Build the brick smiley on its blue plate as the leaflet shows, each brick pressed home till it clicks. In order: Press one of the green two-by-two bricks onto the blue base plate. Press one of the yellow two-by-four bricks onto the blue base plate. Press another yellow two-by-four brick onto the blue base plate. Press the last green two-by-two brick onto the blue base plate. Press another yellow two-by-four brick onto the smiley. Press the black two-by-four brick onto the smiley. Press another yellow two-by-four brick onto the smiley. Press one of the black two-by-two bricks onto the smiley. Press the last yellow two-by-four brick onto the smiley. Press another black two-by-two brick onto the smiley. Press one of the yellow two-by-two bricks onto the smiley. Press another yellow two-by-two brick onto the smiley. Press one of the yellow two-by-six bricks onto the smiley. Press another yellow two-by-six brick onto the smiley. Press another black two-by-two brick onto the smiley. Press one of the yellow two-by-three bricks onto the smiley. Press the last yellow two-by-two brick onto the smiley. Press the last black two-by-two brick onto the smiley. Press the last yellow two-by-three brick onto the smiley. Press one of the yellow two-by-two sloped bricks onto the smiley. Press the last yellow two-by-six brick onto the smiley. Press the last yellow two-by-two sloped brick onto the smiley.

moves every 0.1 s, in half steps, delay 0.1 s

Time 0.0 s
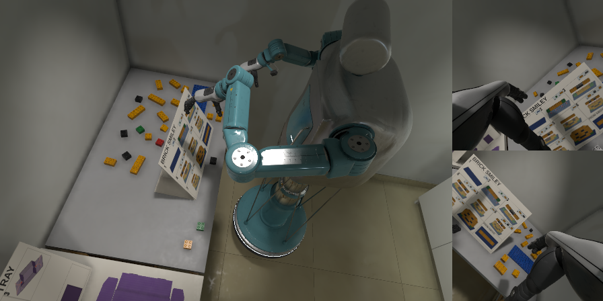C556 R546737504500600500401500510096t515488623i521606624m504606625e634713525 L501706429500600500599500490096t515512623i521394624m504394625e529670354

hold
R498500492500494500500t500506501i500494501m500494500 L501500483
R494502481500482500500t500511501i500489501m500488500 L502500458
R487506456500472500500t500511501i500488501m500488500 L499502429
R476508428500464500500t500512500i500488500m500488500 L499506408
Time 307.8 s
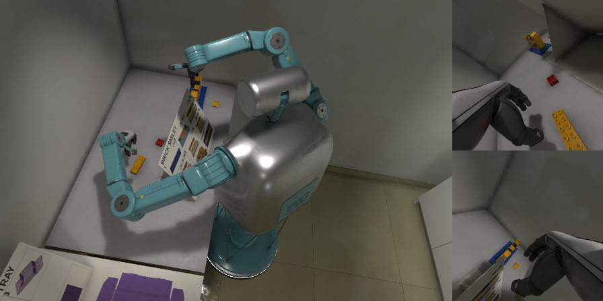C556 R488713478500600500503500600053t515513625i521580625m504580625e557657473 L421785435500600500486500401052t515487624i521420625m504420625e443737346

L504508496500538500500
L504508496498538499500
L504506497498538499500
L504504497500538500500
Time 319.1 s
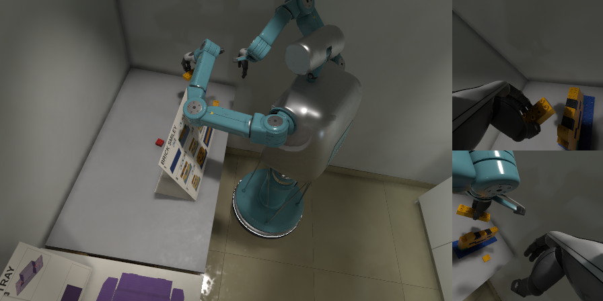C556 R540718504500600500486500599053t515513625i521580625m504580625e588654534 L484744522500600500581500441027t515475624i521434625m505433625e494716436

L511562545500464500500e530516559
L510562543501464501500
L510560543501464501500
L509562538500466500500
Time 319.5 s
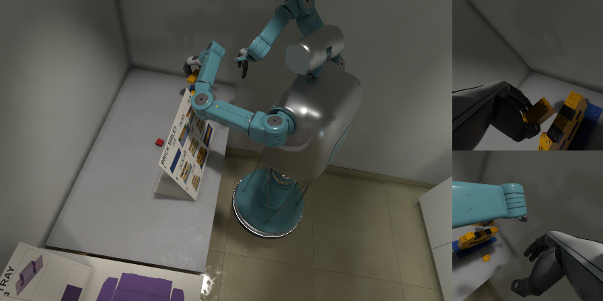C556 R540718504500600500486500599053t515513625i521580625m504580625e588654534 L486757532500600500593500464027t515475624i522434625m505433625e500720449

L507558531500468500500
L505550521500474503500
L505538512500480503500
L503520505
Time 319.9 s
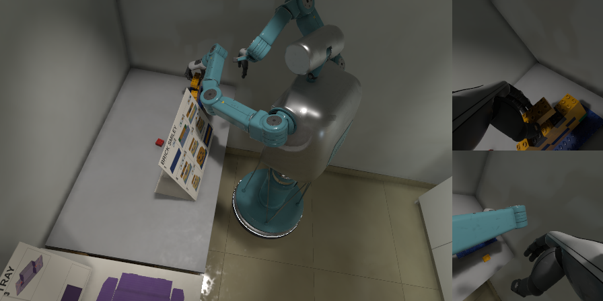C556 R540718504500600500486500599053t515513625i521580625m504580625e588654534 L488769538500600500599500485027t515475624i522434625m505433625e509724460

L500508500500496500500
hold
L500500500
hold
L500508500503500500500
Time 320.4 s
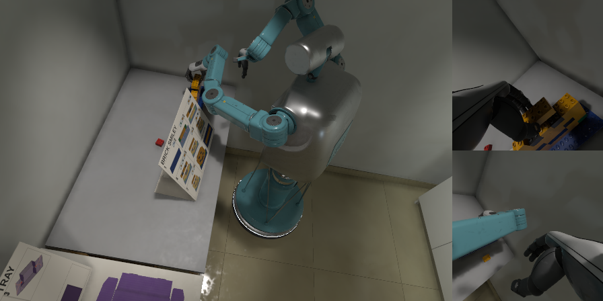C556 R540718504500600500486500599053t515513625i521580625m504580625e588654534 L488770538500600500599500488027t515475624i522434625m505433625e511725462

L501522499507496498500
L501528499507494498500
L501522499
L501514499
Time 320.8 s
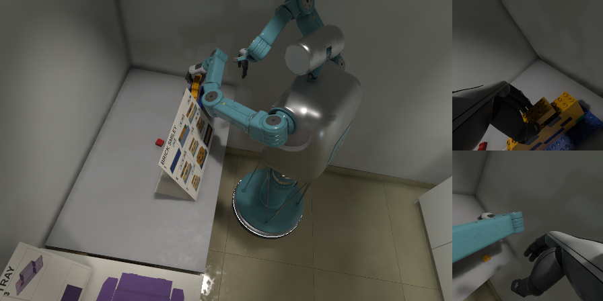C556 R540718504500600500486500599053t515513625i521580625m504580625e588654534 L488775538501600503600500491027t515475624i522434625m505433625e511728460

L500508497t502485497
hold
L499502499
L500502500
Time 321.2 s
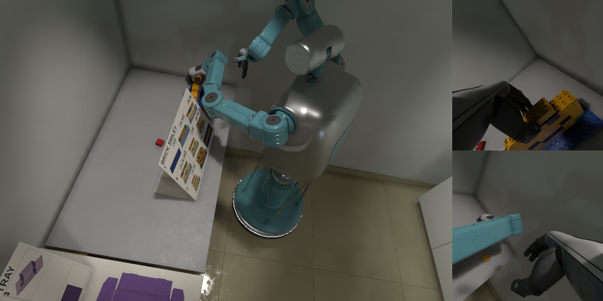C556 R540718504500600500486500599053t515513625i521580625m504580625e588654534 L488776538500600504600500491027t516475624i522434625m505433625e511729460

hold
hold
L500502500503502500500t502484496i499511497
L501506499t503483495i499512496
L501512499
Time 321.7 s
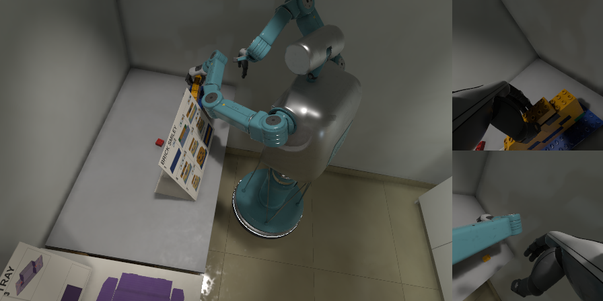C556 R540718504500600500486500599053t515513625i521580625m504580625e588654534 L488776538501600504600500490027t516475624i521434625m505433625e511729459

L500512500
L500512500
hold
hold
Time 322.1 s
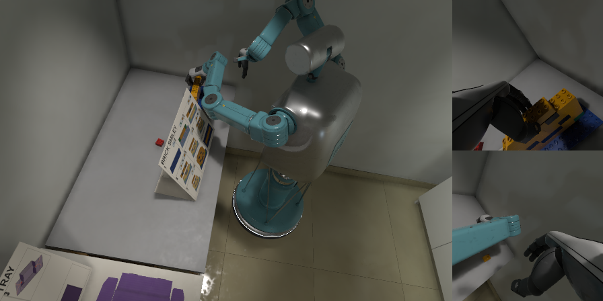C556 R540718504500600500486500599053t515513625i521580625m504580625e588654534 L488777538500600505599500490026t516475624i521434625m505433624e511730459

L500506500
L500500500t502484496i499511497m500504499
L500498500
L500494500
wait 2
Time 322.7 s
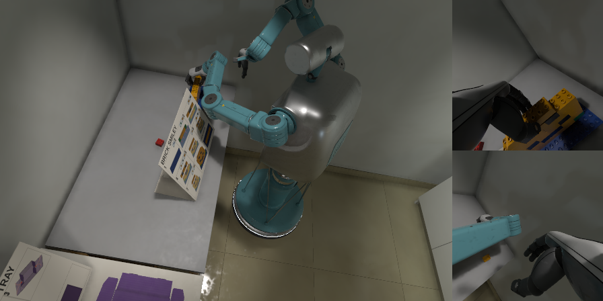C556 R540719504500600500486500599053t515513625i521580625m504580625e588655534 L488777538501600505599500490027t516475624i521434625m505433624e511730459

hold
L500500500t501489498i500508498m500503500
L500502500t500496500i500503500m500501500
L500500500t500501500i500499500m500499500
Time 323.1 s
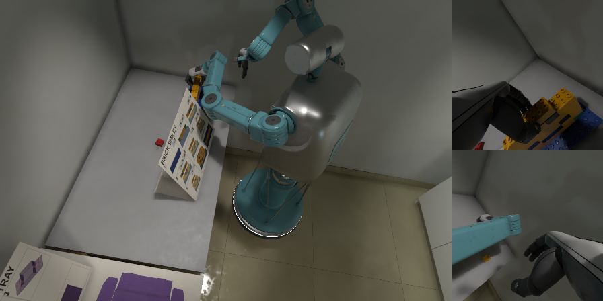C556 R540718504500600500486500599053t515513625i521580625m504580625e588654534 L488777538501600505600500490027t516475624i521434625m505433625e511730459

L500496500t500501500i500499500
L500490500t500501500i500498500m500498500
L500482500t500502500i500498500m500497500e493486499
L500476500t500505500i500494500m500494500e493482499
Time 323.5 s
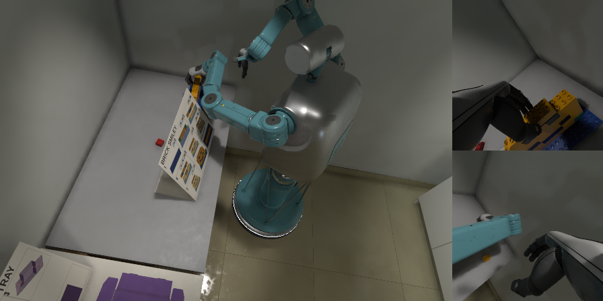C556 R540718504500600500486500599053t515513625i521580625m504580625e588654534 L488775538501600505600500490031t516478625i521431625m505431625e511730459

L506474500t500509500i500489500m500490500
L534484498m500491500
L559498496
L548510497t499502500
